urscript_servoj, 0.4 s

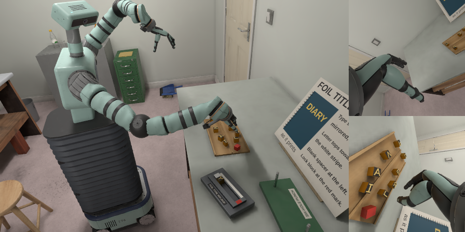R joints 47 56 -7 57 104 -78 -67, 642 -479 934, 48 -23 -85, 43 90 0, 15, tips 13 20 104, 13 58 105, 5 37 62. L joints 133 37 -83 94 123 -101 117, 465 -53 1191, 0 0 -100, -100 0 0, 81, tips 13 10 103, 18 -89 104, 3 -90 105. Torso joints 233. Base. Camera 219 -1188 1554, 18 81 -56, 95 -28 -10
servoj([0.8284, 0.9817, -0.1231, 0.9973, 1.8126, -1.3528, -1.1616]) # right
rq_move(208) # right
set_thumb([0.013, 0.020, 0.104]) # right
set_index([0.013, 0.058, 0.105]) # right
set_middle([0.005, 0.037, 0.062]) # right
servoj([2.3290, 0.6515, -1.4570, 1.6418, 2.1393, -1.7702, 2.0493]) # left
rq_move(0) # left
set_thumb([0.013, 0.010, 0.103]) # left
set_index([0.018, -0.089, 0.104]) # left
set_middle([0.003, -0.090, 0.105]) # left
set_torso([0.233])
set_base([0.000, 0.000, 0.0000])

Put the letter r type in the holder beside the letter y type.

servoj([0.8852, 0.8720, -0.1220, 0.8519, 1.8101, -1.3307, -1.4017]) # right
set_thumb([0.013, 0.021, 0.105]) # right
set_index([0.013, 0.057, 0.105]) # right
servoj([2.3305, 0.6509, -1.4569, 1.6424, 2.1406, -1.7706, 2.0508]) # left
